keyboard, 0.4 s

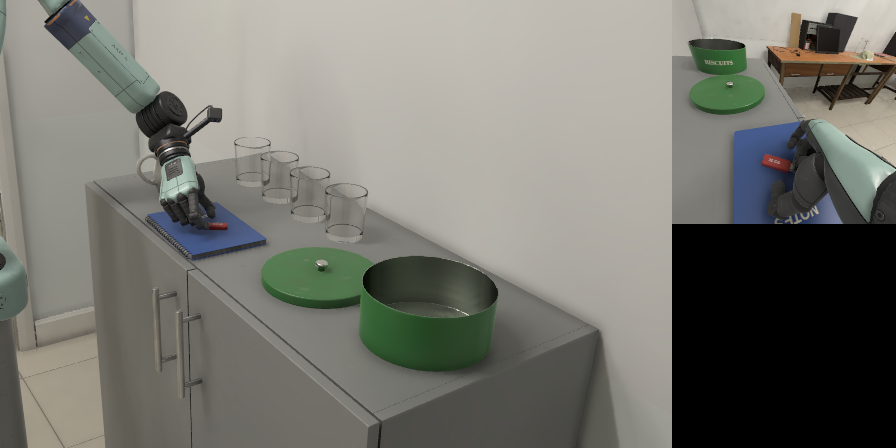R -204 570 1340, 48 88 -4, -2 -4 -100, 32, tips 15 13 108, 16 77 108, 6 43 72, -10 42 62, -21 39 57. Camera 590, 2 38 92, 100 -5 0

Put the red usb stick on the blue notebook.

> a29 r68 i1 q1 j4 x2 thumb 2 7 1 ring 1 -1 1 little 0 0 2
